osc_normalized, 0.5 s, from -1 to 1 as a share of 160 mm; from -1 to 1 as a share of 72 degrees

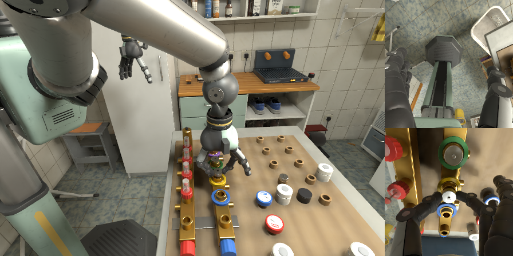R 209 -548 101, 0 0 -100, 70 -71 0, 19, tips 0 -19 145, 23 77 145, 0 18 146, -23 78 145. L 408 -47 239, 0 0 -100, 0 -100 0, 126, tips 0 76 145, 23 -74 147, 0 -74 147, -23 -74 147. Base. Camera -152 -726 482, 70 49 -52, 56 -83 -4

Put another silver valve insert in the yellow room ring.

[0.000, 0.001, -0.066, 0.000, 0.000, 0.000, 0.93, 0.000, 0.000, 0.000, 0.000, 0.000, 0.000, 0.000, 0.000, 0.000, 0.000, 0.000, 0.000, 0.000, 0.000, 0.000, 0.000, 0.000, 0.000, -1.00, 0.000, 0.000, 0.000, 0.000, 0.000, 0.000, 0.000, 0.000, 0.000, 0.000, 0.000, 0.000, 0.000, 0.000, 0.000]
